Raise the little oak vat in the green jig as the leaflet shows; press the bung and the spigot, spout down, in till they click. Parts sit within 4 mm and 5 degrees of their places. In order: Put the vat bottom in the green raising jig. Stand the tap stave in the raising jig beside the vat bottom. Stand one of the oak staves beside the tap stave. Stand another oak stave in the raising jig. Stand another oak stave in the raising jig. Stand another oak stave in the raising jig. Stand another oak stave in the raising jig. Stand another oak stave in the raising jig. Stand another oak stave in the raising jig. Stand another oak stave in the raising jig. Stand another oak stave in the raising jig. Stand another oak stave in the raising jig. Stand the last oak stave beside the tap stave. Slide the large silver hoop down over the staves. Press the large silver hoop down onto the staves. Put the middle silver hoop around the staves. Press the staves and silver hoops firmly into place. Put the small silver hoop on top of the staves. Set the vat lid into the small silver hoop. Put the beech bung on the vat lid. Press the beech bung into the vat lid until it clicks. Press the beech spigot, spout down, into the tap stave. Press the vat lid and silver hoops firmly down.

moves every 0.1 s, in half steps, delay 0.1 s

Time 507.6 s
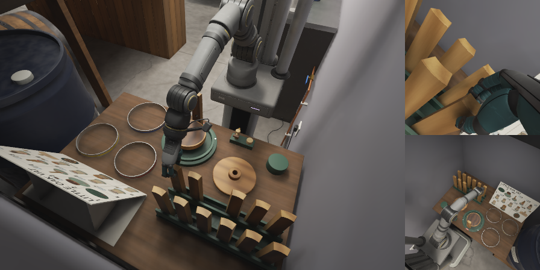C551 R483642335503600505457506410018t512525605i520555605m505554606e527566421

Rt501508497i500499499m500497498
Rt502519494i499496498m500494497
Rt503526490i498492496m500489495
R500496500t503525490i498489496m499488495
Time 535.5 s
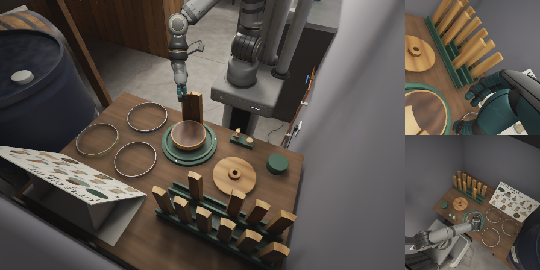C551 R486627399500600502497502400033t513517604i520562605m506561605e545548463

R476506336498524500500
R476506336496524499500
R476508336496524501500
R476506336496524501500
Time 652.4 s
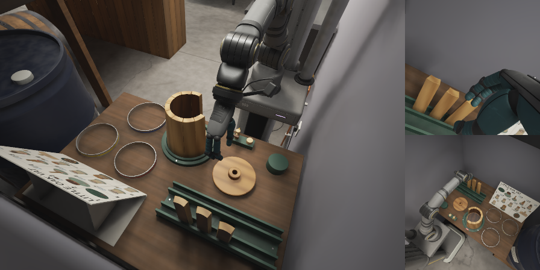C551 R516605325517598493440505421032t513517604i520561605m505561605e556557421

R534560463511474518500e515520458
R527546472510478516500e515516468
R520532479506484511500e512512478
R512518488
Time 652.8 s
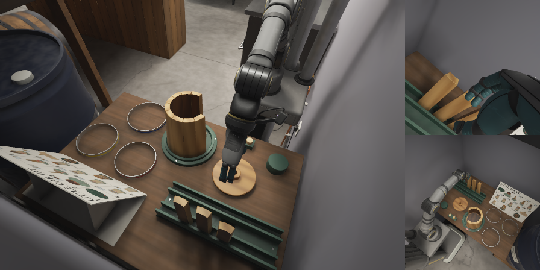C551 R521616318506600503453505412032t513517604i520561605m505561605e558560413

R505508495
hold
hold
hold
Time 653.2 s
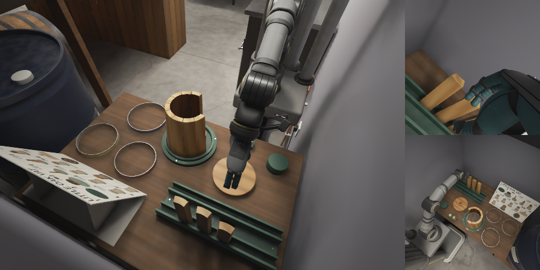C551 R523619317502600505457505410032t513517604i520561605m505561605e559561412

R495508481
R490520458500500502500
R485536427498498502500
R481546406
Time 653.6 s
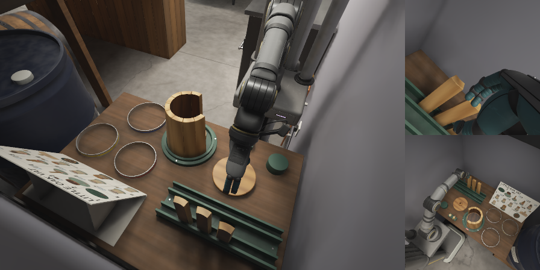C551 R522621311502600505457505410032t513517604i520561605m505561605e557566406

R478552397496500501500
R479554403
R487554431496500501500
R492550460
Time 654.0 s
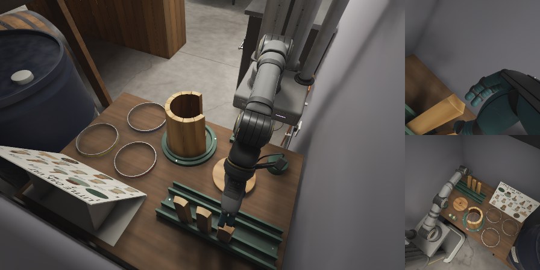C551 R519629296502600504457504410032t513517604i520561605m505561605e554582395

R497534483
hold
hold
hold
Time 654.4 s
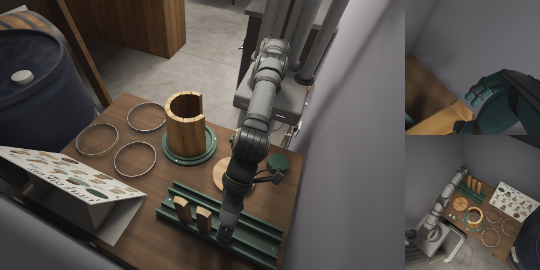C551 R518634293501600502457503410032t513517604i520561605m505561605e553592390

hold
hold
R498514502
R496528501498498500500
R496540501498496500500
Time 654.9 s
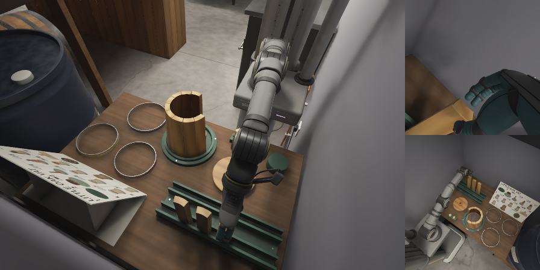C551 R518636293501600502457503410032t513517604i520561605m505561605e553592390

R496540501498494500500t500502500i500498500m500497500
R498528502t500508500i500492500m500492500
Rt500512500i500489500m500488500
R500504502t500511500i500489500m500490500
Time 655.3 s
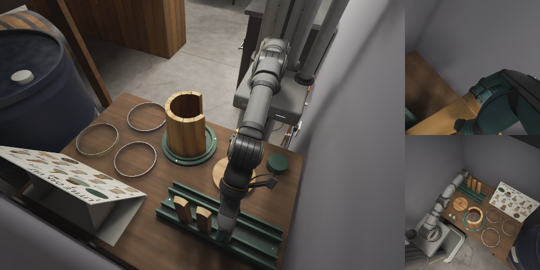C551 R518642293501600502460502408020t513523604i520555605m505555605e552591391

Rt500503500i500495500m500495500
Rt501503499i500498499m500498499
Rt502514495i499494497m500494496
Rt503524490i498490496m499490494
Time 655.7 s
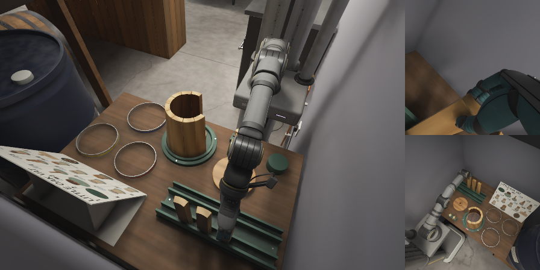C551 R518642293501600501460502408016t513524605i520552605m505552606e552591391

R498496502t503526489i498489495m499488494
R501476504500502502500i498487495m499487494
R503452509
R506434515498504502500
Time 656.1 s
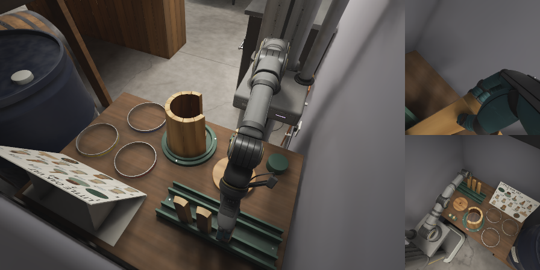C551 R518641293501600502459502409013t513526604i519552605m505551605e552590391

R510428524498504500500
R521444548500504500500
R535468574
R543486596
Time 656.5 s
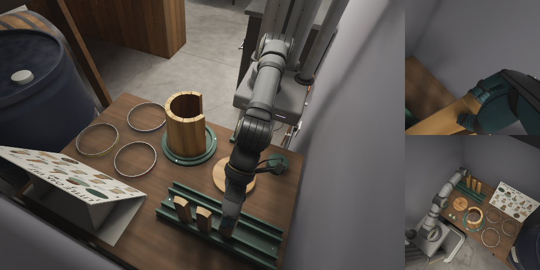C551 R520630298500600501457501410013t513526604i520552605m506551605e554581395

R548496605
R550500607
R548502607
R539500610500508500500
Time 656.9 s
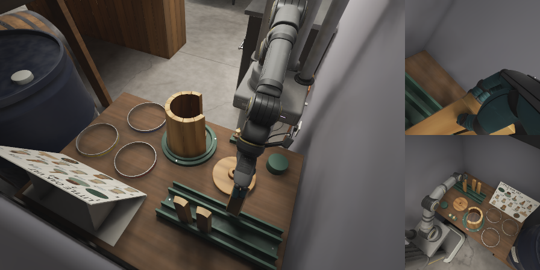C551 R529630317500600500457500410013t513526604i520552605m506551605e562560413

R529500612502522500500
R510500615502546498500
R492500616502568498500
R477500618502584498500
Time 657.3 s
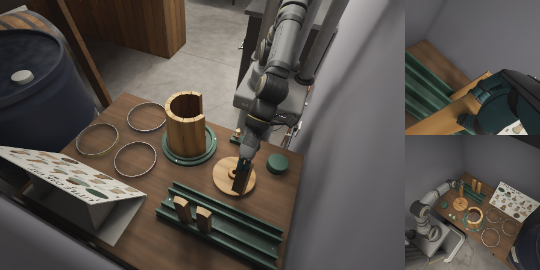C551 R533630334500600500444500417013t513526604i520552605m506551605e568553423

R469498619502592500500
R467498620502596500500
R465498620502596502500
R465498620502596502500
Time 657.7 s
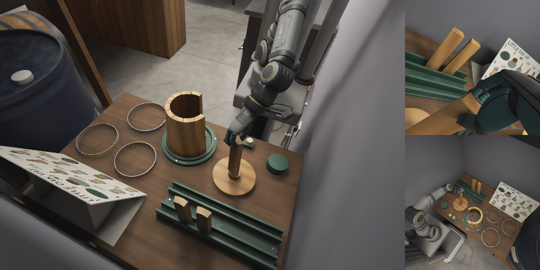C551 R528630356502600500407502462013t513526604i520552605m506551605e572549436

R463498618502596502500
R460500613502594502500
R455502604502590502500
R449506591502574500500
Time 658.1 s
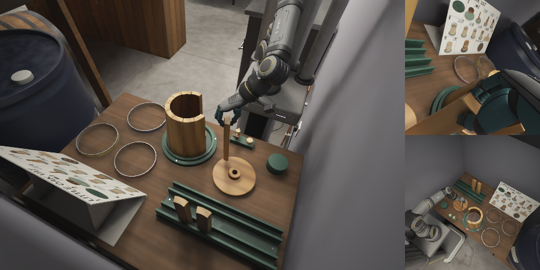C551 R523630373501600499400501508013t513526604i520552605m506551605e571548440

R446510574502556500500
R442514560502538500500
R444514544502526500500
R459510528t501524490i498488496
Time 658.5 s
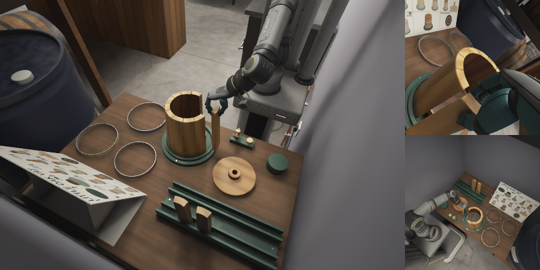C551 R514632385501600499408501539013t513526604i520552605m506551605e570548440

hold
hold
hold
R498500500
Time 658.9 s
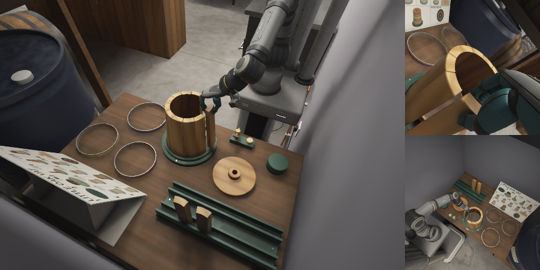C551 R510633388501600500410501543013t512526604i519551605m506551605e569549439

hold
R496500501500500502500
R489502502
R483502503499498504500
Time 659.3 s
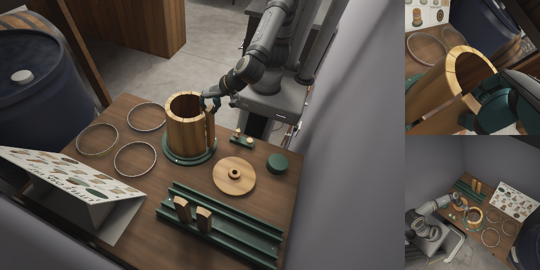C551 R510634388500600500410500543013t512526604i519551605m506551605e569549439

R481504503499498504500
R483508503499498504500
R489518502
R494522501
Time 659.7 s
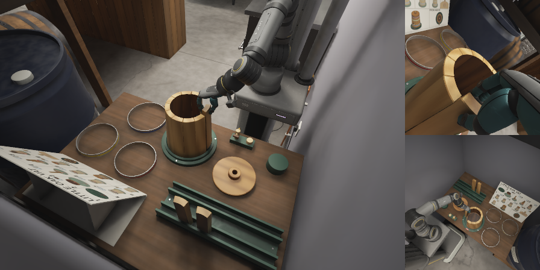C551 R507635389498600499409499542013t512526604i519551605m506551605e569549438

R496524499
R498520500
R498518500
R498514500
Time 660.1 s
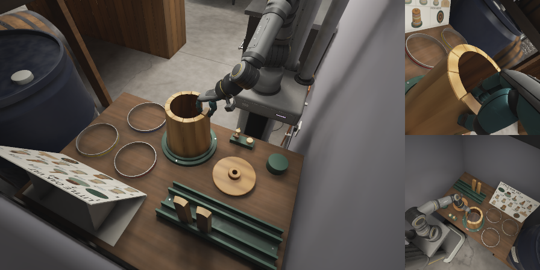C551 R507638389498600499409499542013t512526604i519551605m506551605e569549436

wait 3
Rt501513496i500494498m499493498
Rt501500500i500500501m500499500
Rt500499500i500501500m500501500
Rt500499500i499502500m500502500
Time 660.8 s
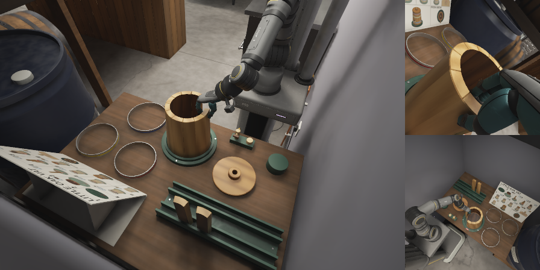C551 R507639389498600499409499542014t512525604i519552605m505552605e569549435

Rt500499499i500502499m500502499
Rt500498500i500503500m500503500
Rt500492500i500508500m500508500
Rt501493500i501507500
